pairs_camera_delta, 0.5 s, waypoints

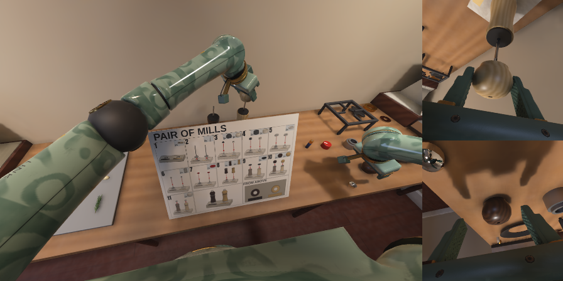R 593 93 553, 59 41 70, -20 -76 62, 81. L 130 -171 544, 45 19 87, -66 -58 47, 54. Base. Head -9 51. Camera 544, 0 -63 -77

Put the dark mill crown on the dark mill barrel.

R: position x=+0 y=+0 z=+0 | L: position x=+0 y=+6 z=+9 grip=-6 | base forward=+0 left=+0 turn_left=+0.0 | head pan=+0.1 tilt=+0.0
